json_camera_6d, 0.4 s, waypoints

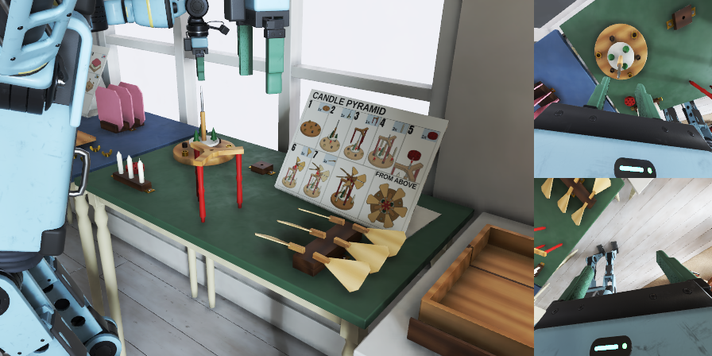R -12 -148 714, 0 91 41, 34 38 -86, 110. L -209 -325 1559, 0 91 41, 19 41 -89, 46. Base. Camera 613, 0 -91 -41
{"right": {"position": [-0.012, -0.148, 0.714], "rotation": [0.939, -0.139, 0.314, 0.343, 0.385, -0.857], "gripper": 0.110}, "left": {"position": [-0.209, -0.325, 1.559], "rotation": [0.981, -0.082, 0.177, 0.195, 0.405, -0.893], "gripper": 0.046}, "base": [0.000, 0.000, 0.000]}

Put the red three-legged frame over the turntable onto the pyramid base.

{"right": {"position": [-0.012, -0.148, 0.714], "rotation": [0.939, -0.139, 0.314, 0.343, 0.385, -0.857], "gripper": 0.110}, "left": {"position": [-0.184, -0.287, 1.479], "rotation": [0.981, -0.079, 0.177, 0.194, 0.406, -0.893], "gripper": 0.046}, "base": [0.000, 0.000, 0.000]}
